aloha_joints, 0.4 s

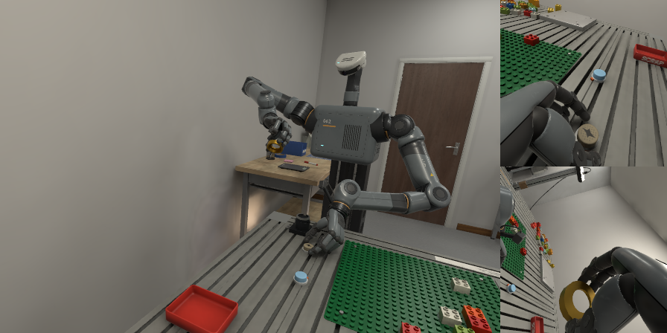R joints 124 96 -117 132 -147 7 -138, 525 -96 296, 71 19 -67, 21 86 47, 49, tips 16 14 124, 27 81 125, 6 79 124, -14 43 56. L joints 16 36 -46 108 -5 -63 125, 594 98 17, 41 -55 -73, -70 -70 14, 27, tips 16 -16 123, 26 -76 125, 6 -44 75, -13 -40 66. Torso joints 775. Base. Camera 1311 360 426, -79 -56 -23, -59 81 6
[0.286, 0.626, -0.810, 1.887, -0.080, -1.104, 2.182, 0.28, 0.016, -0.016, 0.123, 0.026, -0.076, 0.125, 0.006, -0.044, 0.075, -0.013, -0.040, 0.066, 2.157, 1.678, -2.042, 2.309, -2.563, 0.120, -2.414, 0.51, 0.016, 0.014, 0.124, 0.027, 0.081, 0.125, 0.006, 0.079, 0.124, -0.014, 0.043, 0.056, 0.775, 0.000, 0.000, 0.000]

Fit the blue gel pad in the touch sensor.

[0.342, 0.699, -0.755, 1.933, 0.078, -1.101, 2.097, 0.28, 0.016, -0.016, 0.123, 0.026, -0.076, 0.125, 0.006, -0.043, 0.075, -0.013, -0.040, 0.067, 2.155, 1.676, -2.040, 2.308, -2.563, 0.121, -2.412, 0.35, 0.018, 0.036, 0.120, 0.026, 0.068, 0.124, 0.006, 0.069, 0.122, -0.013, 0.043, 0.056, 0.775, 0.000, 0.000, 0.000]
